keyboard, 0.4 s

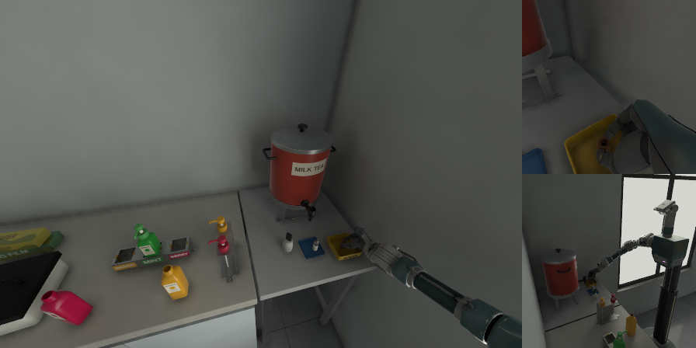R 358 682 446, -43 83 35, 64 0 77, 7, tips 16 31 124, 16 60 125, 7 45 63, -11 43 56, -22 42 51. Base. Camera 722, 0 58 81, 100 0 0

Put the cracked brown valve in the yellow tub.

> d1 q1 x2 thumb -1 -18 5 index -2 16 6
